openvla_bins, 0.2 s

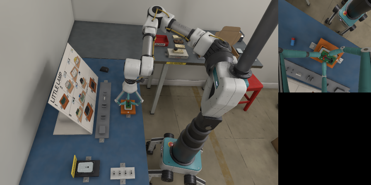R -67 73 1069, -11 66 74, 7 75 -66, 30, tips 0 -20 166, 20 10 167, -20 10 167. Base. Camera 864, 12 -66 -74

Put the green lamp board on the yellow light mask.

128 130 131 128 128 128 23 128 128 128 128 128 128 128 128 128 128 128 128
